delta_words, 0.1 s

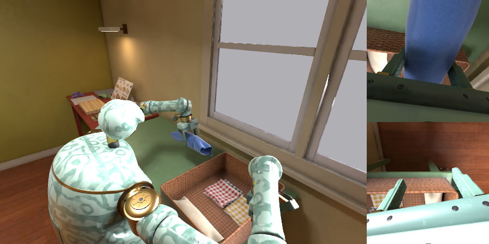R 248 581 431, 5 99 -16, -61 -10 -78, 89. L 42 574 965, 20 97 -13, 80 -9 60, 72. Base. Camera 819, 0 43 90, 100 0 0

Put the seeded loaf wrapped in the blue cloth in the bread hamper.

R right 0 L right 8 up 1 near 34 tipaway 0 close 1 B500500500
